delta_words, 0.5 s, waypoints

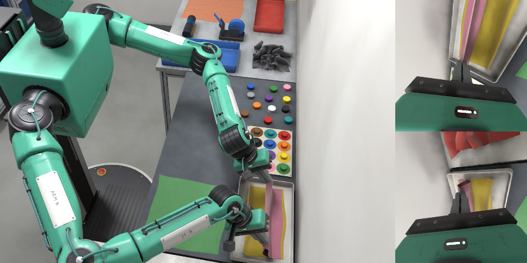R 185 1002 470, 56 82 -11, -81 57 14, 2. L 221 1000 677, 56 82 -11, -81 57 15, 2. Base. Camera 1092, 0 75 66, 100 0 0

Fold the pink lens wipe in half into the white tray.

R left 31 down 28 away 5 tipnear 1 tipright 4 close 2 L left 30 down 29 away 5 tipright 4 close 2 B500500500
